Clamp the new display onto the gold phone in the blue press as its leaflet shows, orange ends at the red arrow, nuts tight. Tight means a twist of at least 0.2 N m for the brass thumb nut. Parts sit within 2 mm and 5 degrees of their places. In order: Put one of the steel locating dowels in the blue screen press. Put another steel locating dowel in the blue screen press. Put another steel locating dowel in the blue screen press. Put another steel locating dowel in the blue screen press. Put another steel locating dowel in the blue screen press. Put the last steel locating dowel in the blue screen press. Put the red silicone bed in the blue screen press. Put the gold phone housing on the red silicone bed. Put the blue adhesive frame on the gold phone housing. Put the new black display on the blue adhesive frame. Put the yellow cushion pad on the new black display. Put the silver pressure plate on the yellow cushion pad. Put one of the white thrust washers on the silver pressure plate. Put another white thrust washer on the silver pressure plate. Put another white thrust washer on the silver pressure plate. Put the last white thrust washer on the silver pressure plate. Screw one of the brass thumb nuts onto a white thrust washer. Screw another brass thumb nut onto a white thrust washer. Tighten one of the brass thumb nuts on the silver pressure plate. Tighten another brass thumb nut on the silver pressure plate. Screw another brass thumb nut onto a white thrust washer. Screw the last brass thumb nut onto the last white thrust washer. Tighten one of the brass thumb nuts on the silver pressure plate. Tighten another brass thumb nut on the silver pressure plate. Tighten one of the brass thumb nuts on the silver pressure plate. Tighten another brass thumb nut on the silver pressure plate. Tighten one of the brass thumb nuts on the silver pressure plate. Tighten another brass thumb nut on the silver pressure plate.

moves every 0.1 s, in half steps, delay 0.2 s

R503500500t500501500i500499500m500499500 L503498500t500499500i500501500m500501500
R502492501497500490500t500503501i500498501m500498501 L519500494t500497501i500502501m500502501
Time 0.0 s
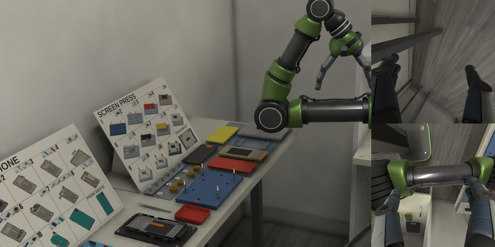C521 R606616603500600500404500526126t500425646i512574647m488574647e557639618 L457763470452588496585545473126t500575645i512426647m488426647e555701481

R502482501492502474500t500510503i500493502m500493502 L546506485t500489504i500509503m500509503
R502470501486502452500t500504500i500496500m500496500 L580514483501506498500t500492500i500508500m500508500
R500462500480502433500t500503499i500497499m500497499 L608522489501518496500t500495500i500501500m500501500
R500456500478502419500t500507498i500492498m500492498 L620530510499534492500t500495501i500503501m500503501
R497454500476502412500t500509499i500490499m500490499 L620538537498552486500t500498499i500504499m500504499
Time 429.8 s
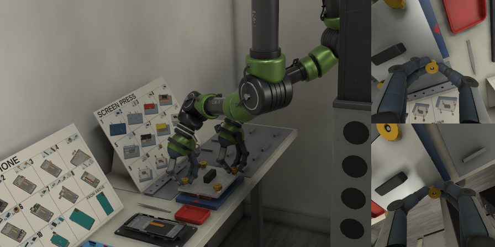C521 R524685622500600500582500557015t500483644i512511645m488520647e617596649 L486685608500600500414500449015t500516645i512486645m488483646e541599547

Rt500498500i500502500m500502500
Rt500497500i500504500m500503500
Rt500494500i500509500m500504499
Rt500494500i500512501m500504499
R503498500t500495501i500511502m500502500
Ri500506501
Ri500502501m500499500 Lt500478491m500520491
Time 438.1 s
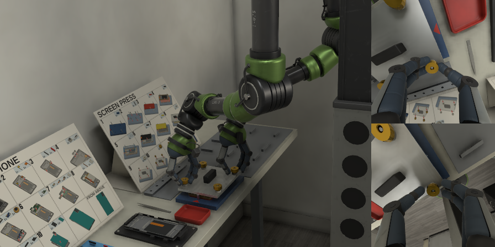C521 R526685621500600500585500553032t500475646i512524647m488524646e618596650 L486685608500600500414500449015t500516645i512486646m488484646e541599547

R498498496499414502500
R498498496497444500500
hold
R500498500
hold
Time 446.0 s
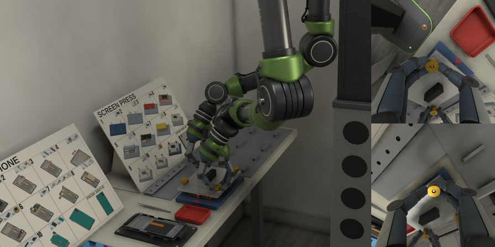C521 R501685635500600500589500545015t500483645i512514646m488516647e597599644 L510685594500600500401500489015t500516644i512483646m488486646e548594520

R504498498500516500500 L504498495500508500500
R504498498500520500500 L504498495500512500500
R502498497499520502500 L504498495499512502500
hold
hold
R504498495500504500500
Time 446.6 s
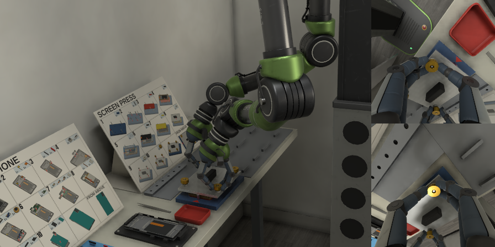C521 R500685635500600500593500536015t500483645i512514646m488517647e598599644 L510685594500600500400500495015t500516644i512483646m488485646e549594519

L504498495500502500500
hold
hold
R501498498500500500500t500521490m500478490 L501498498500500500500
hold
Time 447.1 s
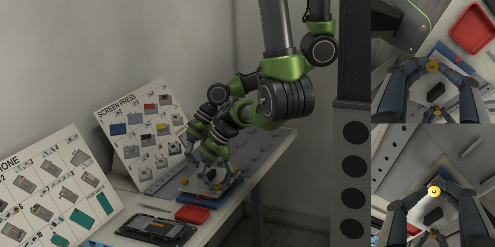C521 R500685635500600500594500534015t500483645i512513646m488517647e598599644 L510685594500600500400500496015t500516644i512483646m488485646e549594519

hold
R502498497 Lt500480491i500519492
R501498498500500500500 L501500498500500500500
hold
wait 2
Rt500515494i500490496m500484494 Lt500486494i500514495m500510496
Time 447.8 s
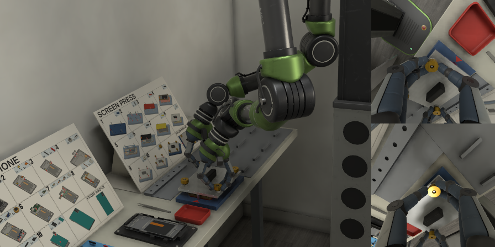C521 R500685635500600500594500534015t500483644i512513646m488517647e598599644 L510685594500600500400500495015t500516644i512483646m488485646e549594519

Rt500504499i500497499m500495499 Lt500496499i500504499m500503499
Rt500499500i500501500m500501500 Lt500501500i500499500m500499500
Rt500498500i500502500m500502500 Lt500502500i500498500m500498500
Rt500497500i500503500m500503500 Lt500503500i500497500m500497500
Rt500496500i500505500m500504500 Lt500504500i500496500m500495500
Rt500494500i500509500m500505499 Lt500505500i500496500m500493500
Rt500497500m500503499 Lt500504501m500495500
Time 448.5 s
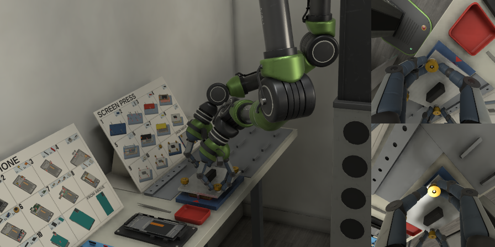C521 R500685635500600500594500534022t500480645i512517646m488521648e598599644 L510685594500600500400500495022t500520645i512479646m488482646e549594519

Rt500498500i500504500 Li500499500
Lt500502501
R503494500t500499501 L503492500t500501500
R504472498500502500500 L504470498500502500500
R511448498t500494500i500505500m500505500 L506446492t500505500i500495500m500495500
